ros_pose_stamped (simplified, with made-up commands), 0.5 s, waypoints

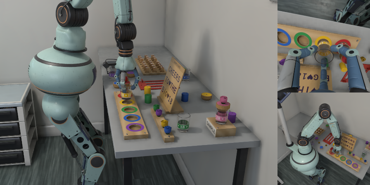R 205 -276 89, 0 0 -100, 35 94 0, 42, tips 0 -27 146, 25 15 146, -27 15 146. Base. Camera 41 -1601 594, 15 92 -37, 99 -16 1
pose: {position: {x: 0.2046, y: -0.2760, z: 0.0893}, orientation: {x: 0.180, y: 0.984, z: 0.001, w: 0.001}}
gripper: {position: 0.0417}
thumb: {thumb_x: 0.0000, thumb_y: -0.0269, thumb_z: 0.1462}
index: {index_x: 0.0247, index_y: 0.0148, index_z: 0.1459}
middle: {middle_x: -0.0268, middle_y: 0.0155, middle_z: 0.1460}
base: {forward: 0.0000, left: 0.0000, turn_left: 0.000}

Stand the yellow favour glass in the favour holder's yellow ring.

pose: {position: {x: 0.2075, y: -0.2789, z: 0.0681}, orientation: {x: 0.175, y: 0.985, z: 0.001, w: 0.001}}
gripper: {position: 0.0272}
thumb: {thumb_x: 0.0000, thumb_y: -0.0105, thumb_z: 0.1396}
index: {index_x: 0.0067, index_y: 0.0028, index_z: 0.1379}
middle: {middle_x: -0.0064, middle_y: 0.0020, middle_z: 0.1370}
base: {forward: -0.0002, left: -0.0001, turn_left: 0.000}
